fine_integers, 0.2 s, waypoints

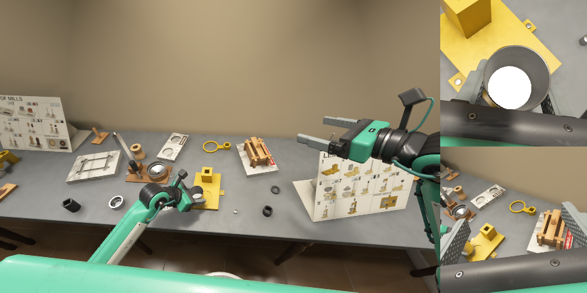R 479 -209 430, 69 64 -33, 67 -74 -1, 110. L 458 125 67, 45 -53 -72, -76 -65 1, 56. Base. Camera 134 6 702, 69 6 -72, 9 -100 0
47947,-20878,42965,-21173,-8094,-14864,11000,45759,12489,6732,24135,-11007,9675,5621,0,0,0

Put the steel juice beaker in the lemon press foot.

47924,-20819,42983,-21164,-8108,-14881,11000,45985,12310,6559,24116,-11034,9675,4623,3,-3,0
